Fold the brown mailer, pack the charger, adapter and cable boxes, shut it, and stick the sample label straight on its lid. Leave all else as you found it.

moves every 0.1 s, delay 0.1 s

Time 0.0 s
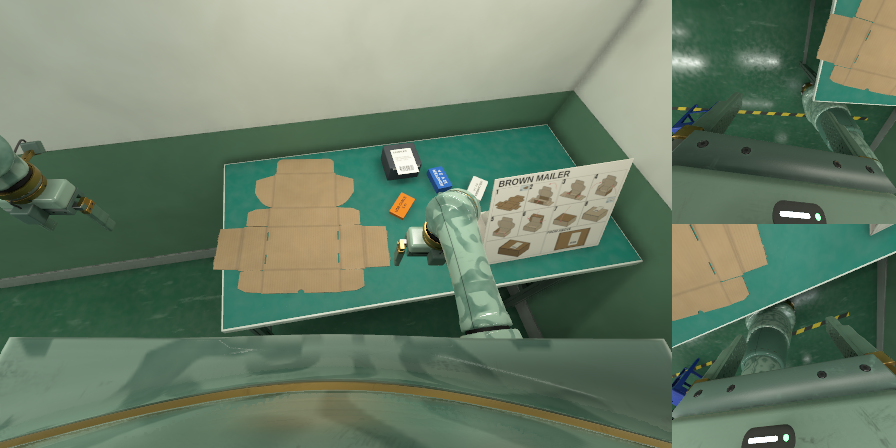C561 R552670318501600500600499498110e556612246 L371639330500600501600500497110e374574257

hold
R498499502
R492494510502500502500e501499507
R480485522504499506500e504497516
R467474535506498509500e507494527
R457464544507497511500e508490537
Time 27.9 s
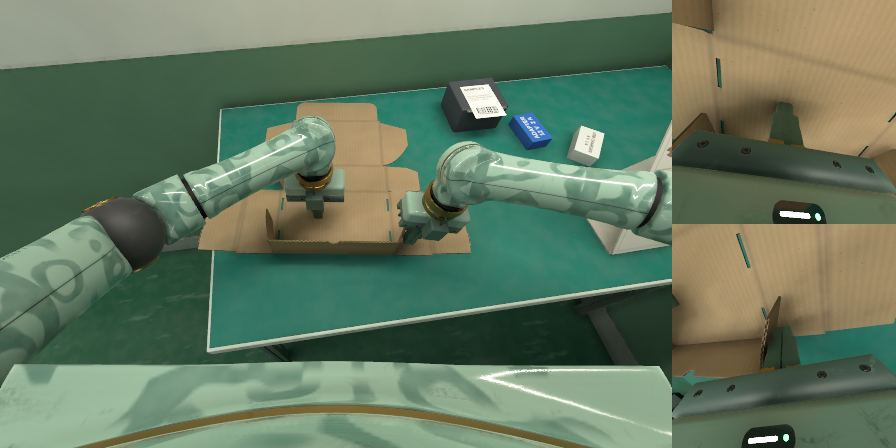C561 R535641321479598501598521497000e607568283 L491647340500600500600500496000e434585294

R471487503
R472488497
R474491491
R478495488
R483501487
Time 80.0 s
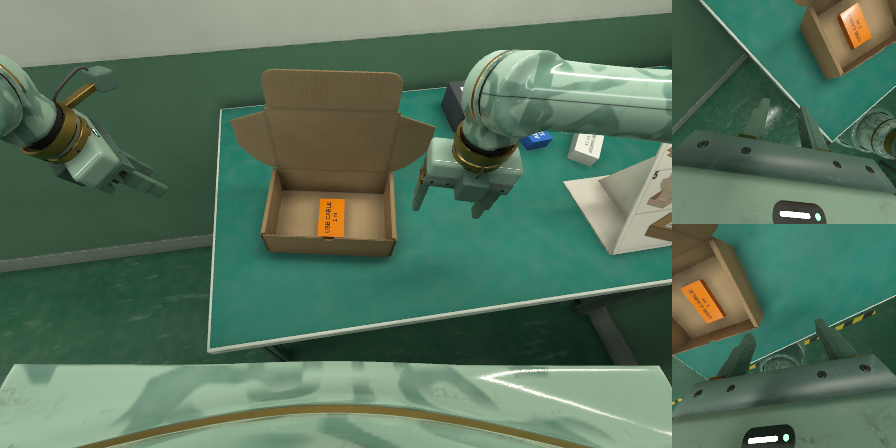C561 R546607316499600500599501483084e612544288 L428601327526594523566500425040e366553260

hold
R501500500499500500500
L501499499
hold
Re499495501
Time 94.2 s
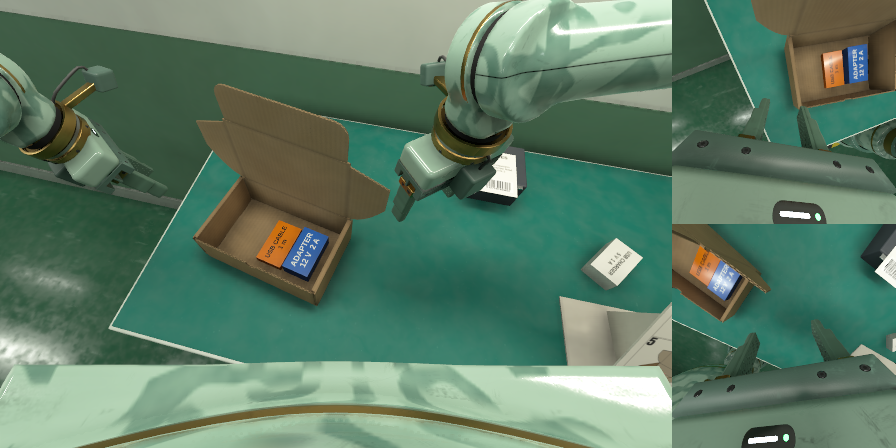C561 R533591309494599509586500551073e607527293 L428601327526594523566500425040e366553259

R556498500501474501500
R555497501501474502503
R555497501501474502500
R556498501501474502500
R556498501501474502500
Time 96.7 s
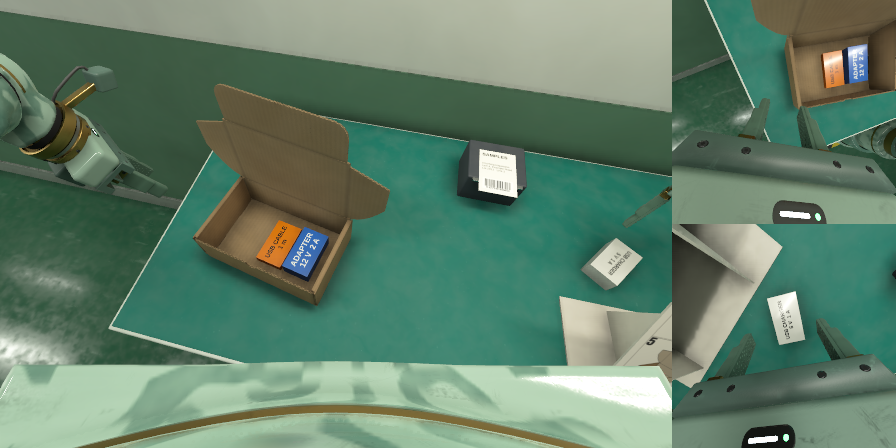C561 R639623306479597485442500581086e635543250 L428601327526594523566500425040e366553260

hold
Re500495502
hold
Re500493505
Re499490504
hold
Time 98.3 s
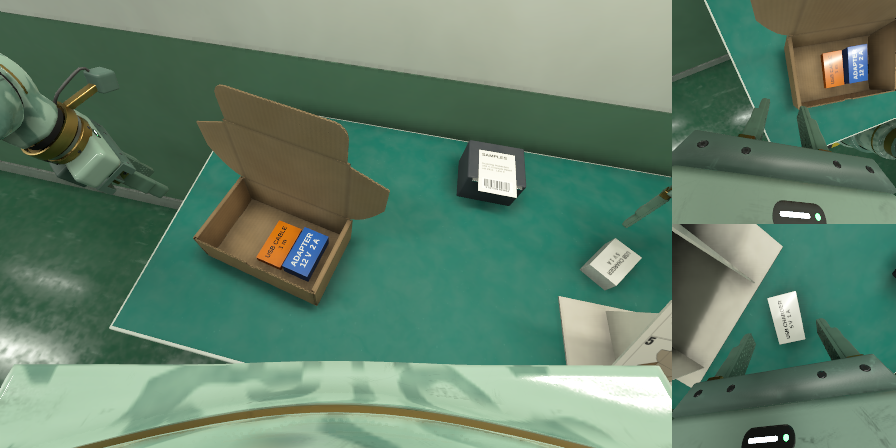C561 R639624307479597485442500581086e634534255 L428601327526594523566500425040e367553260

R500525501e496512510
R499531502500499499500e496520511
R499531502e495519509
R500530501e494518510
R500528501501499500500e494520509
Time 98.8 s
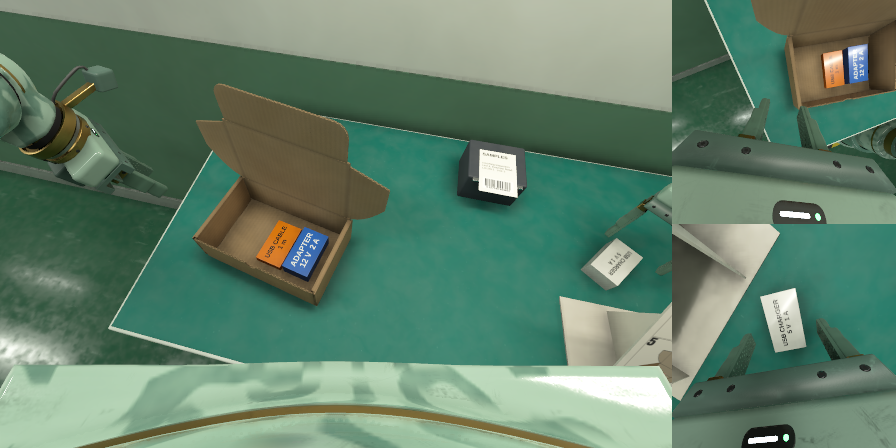C561 R639635307479597484441501581086e632540259 L428601327526594523566500425040e366553259

R500521500e496517505
R500513500e498511502
R500505500
hold
hold
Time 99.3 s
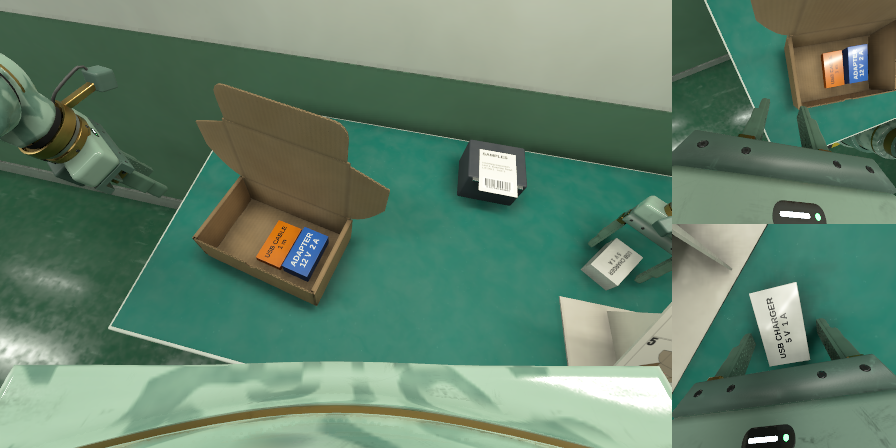C561 R639645307479597484440500580086e630547262 L428600327526594523566500425040e366553260

R500500499500500500460
R500500499500500500460
R500500500500500500460
R500499500500500500490
R500499500500500500490
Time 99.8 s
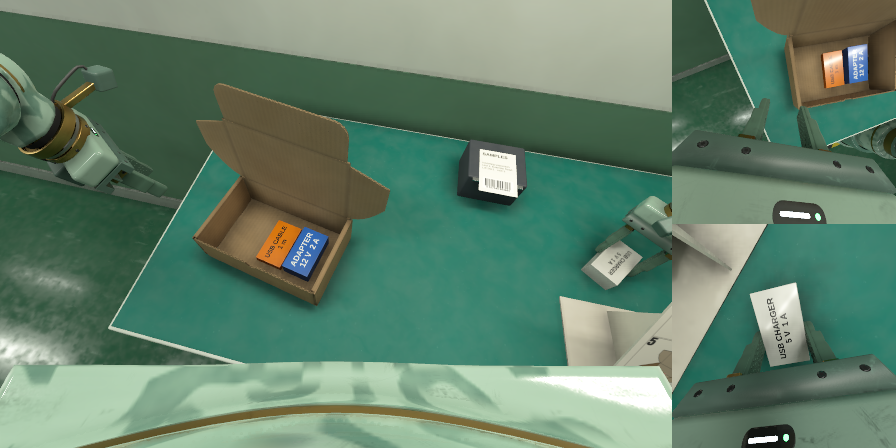C561 R639645307479597485440500580053e630547262 L428600327526594523566500425040e366553260

R500500500500500500490
R500500500500500500490
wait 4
R500477500
R499455500500503500500
R495447500500516500500
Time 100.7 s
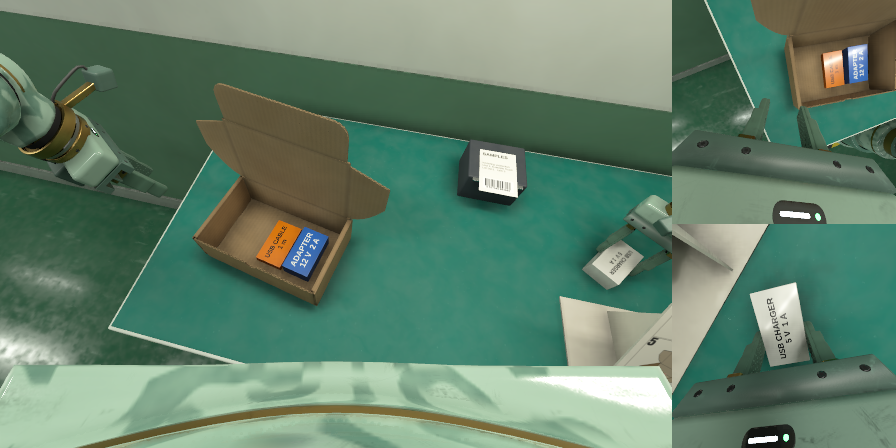C561 R639642307479597485440500580053e631546260 L428600327526594522566500425040e366553259

R488453502499529501500
R474467507499536501500
R461480512499538501500
R452487514500538500500
R448489515500538500500
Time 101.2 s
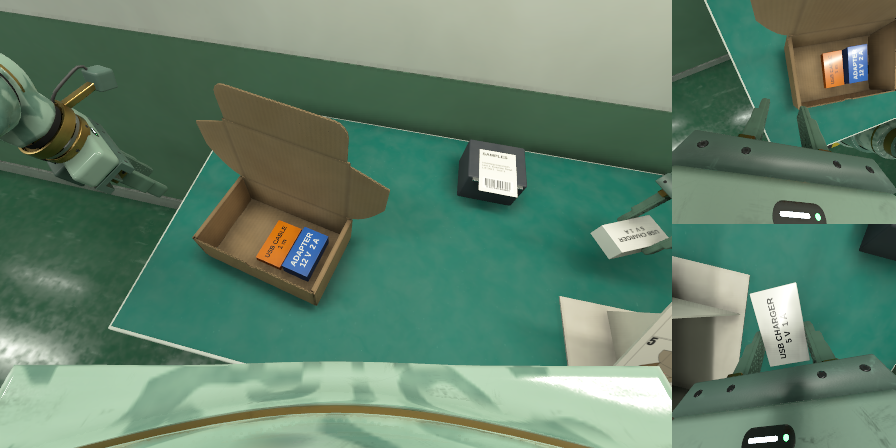C561 R629621311475597496486500599053e636538247 L428600327526594523566500425040e366553260

R447491515500538501500
R446491515500538501500e499495507
R446491511500537501500e498494510
R447491506500537500500
R447493498500538500500
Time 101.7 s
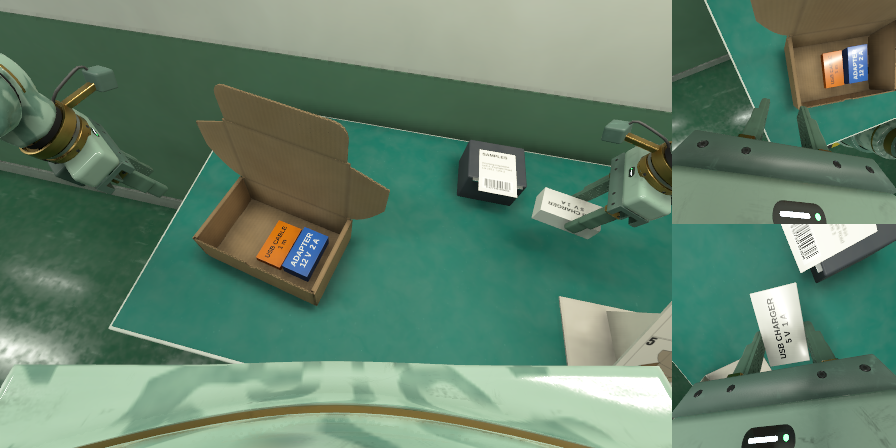C561 R601617319479597513552500585053e636536248 L428601327526594523566500425040e366553260

R446493492500538500500
R446493488500538501500
R447493488500538501500
R447493489500538500500e476491551
R446493489500535500500
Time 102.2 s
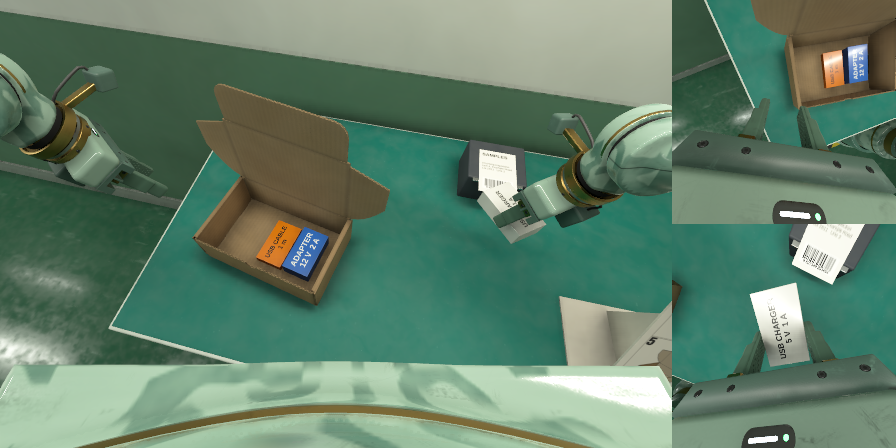C561 R573613316492597524595500532053e631535262 L428601327526594523566500425040e366553260

R447492489500523500500
R450493489
R469496492
R489498496
hold
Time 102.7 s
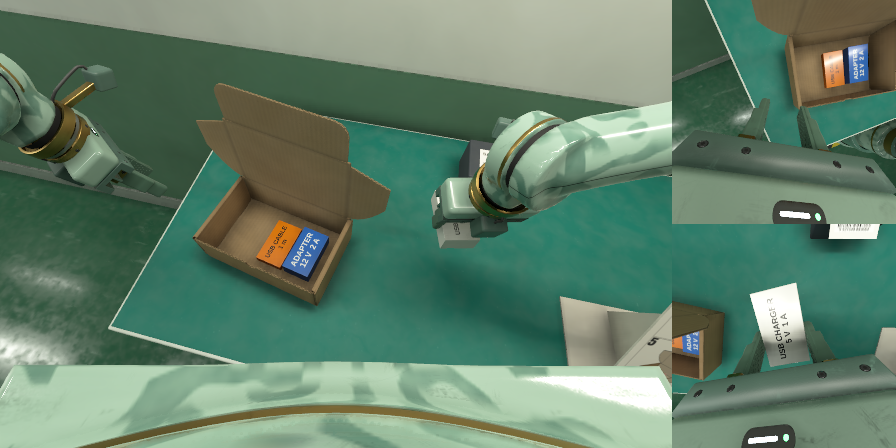C561 R548610311501597526600499499053e614531287 L428600327526594523566500425040e367553260

hold
hold
hold
R500500500 B500501499
B499505495
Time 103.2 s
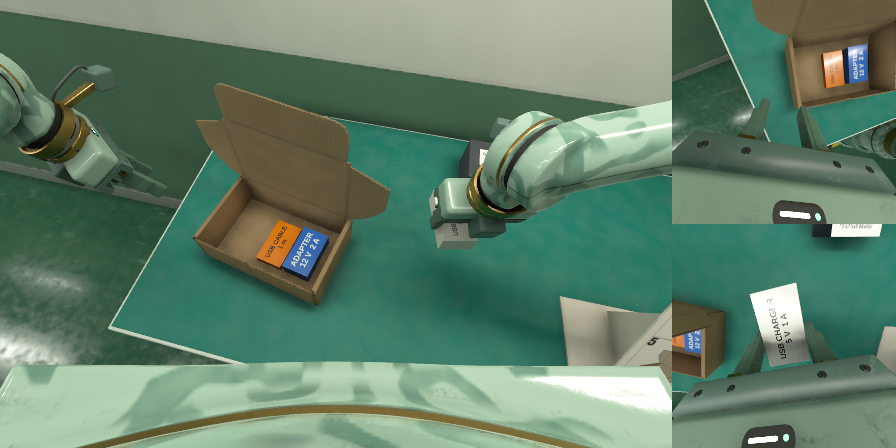C561 R547609311500597526600500499053e614531287 L428600327526594523566500425040e367553260

B497512490
B495519485
B493525480
B491531475
B490536470
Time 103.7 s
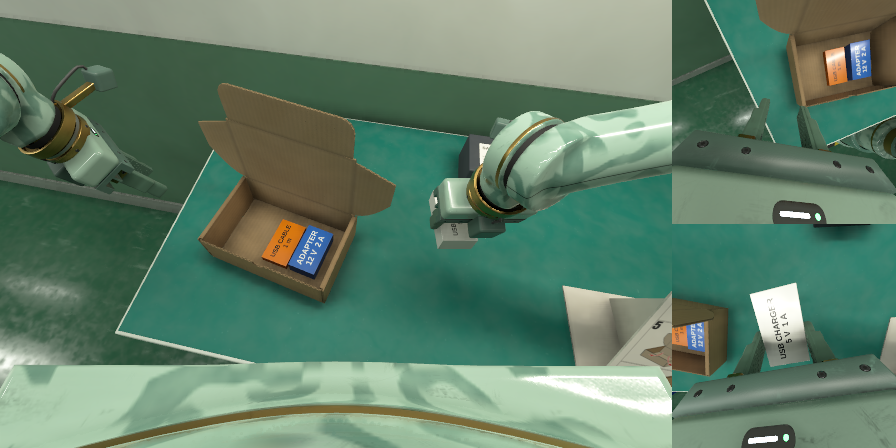C561 R547610311500597525600500499053e614531287 L428600327526594523566500425040e366553260

B490541467
B489544464
B489547462
R500499499500501500500 B488548461
R500499500 B488549460
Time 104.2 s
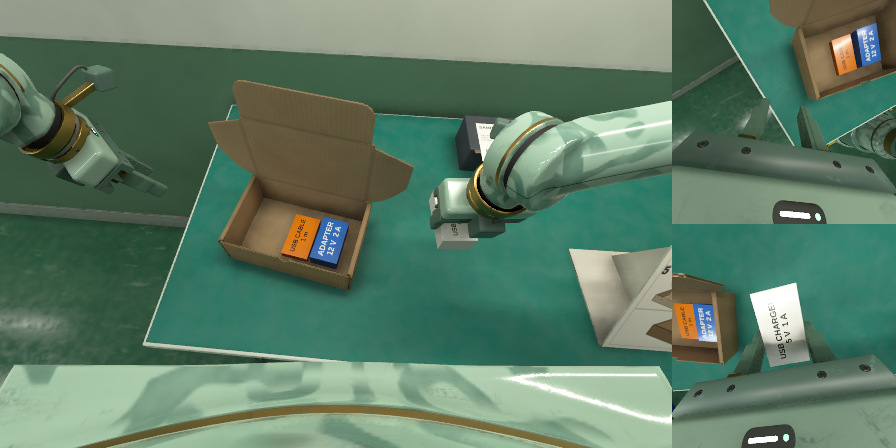C561 R547610311500597526600500499053e614531287 L428600327526594523566500425040e366553260

B488549460
B488548461
B488546463
B489543465
B491539469
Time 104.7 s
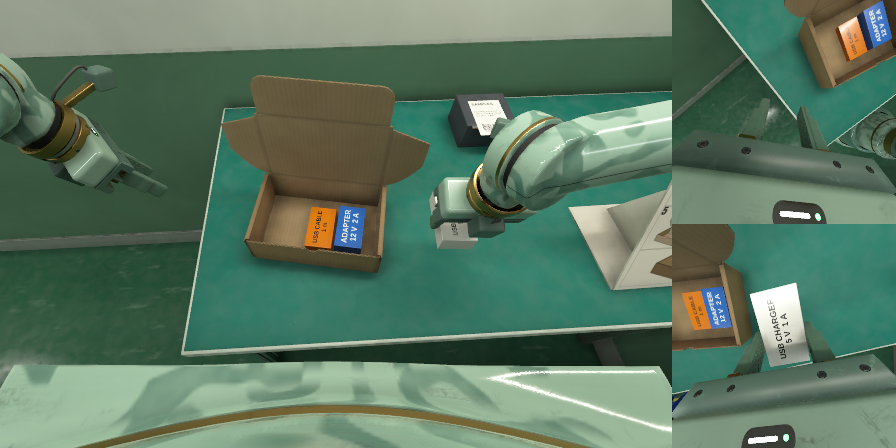C561 R547609311500597525600500498053e614531287 L428600327526594523566500425040e367553260

B492534473
B492529476
B493523481
B495517487
B498510492
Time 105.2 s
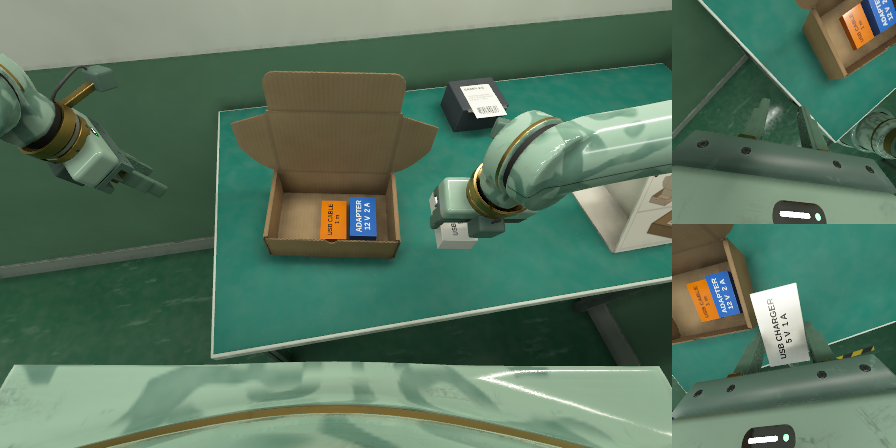C561 R547609311500597525600500498053e614531287 L428600327526594523566500425040e367553260

hold
hold
hold
hold
hold
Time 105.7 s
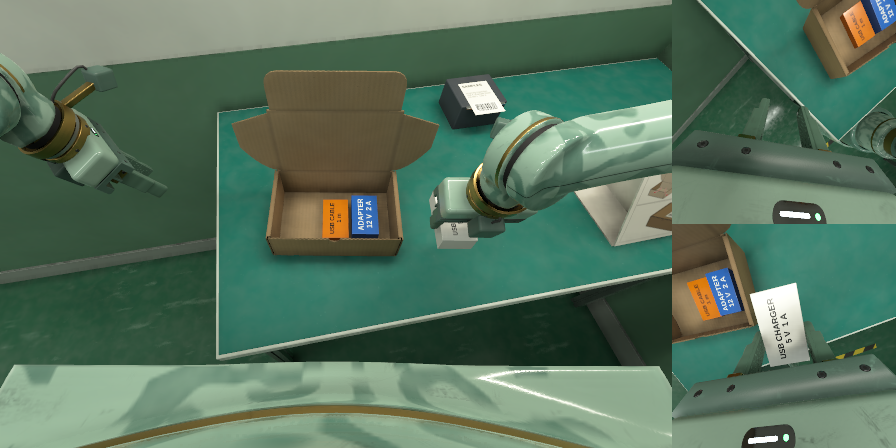C561 R547610311500597525600500498053e614531287 L428600327526594523566500425040e366553259

hold
hold
hold
hold
R480502506
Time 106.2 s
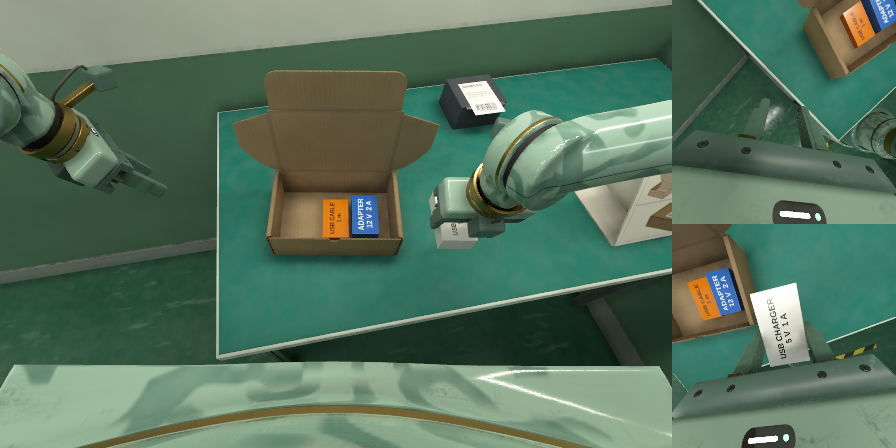C561 R547609311500597525600500498053e614531287 L428600327526594523566500425040e366553260

R461505513
R451506516
R451505516
R452504515
R452505515
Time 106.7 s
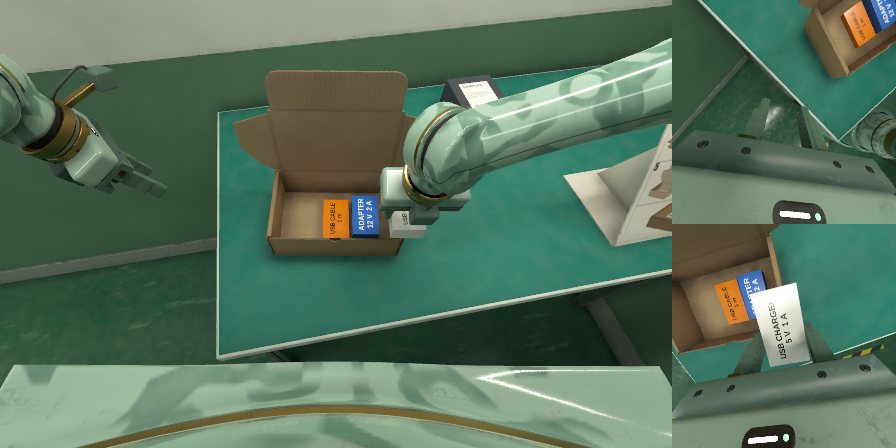C561 R527612318501597525600500498053e596532300 L428600327526594523566500425040e367553260

R451505516501500500500
R451505516
R451505515
R452505515
R454507515
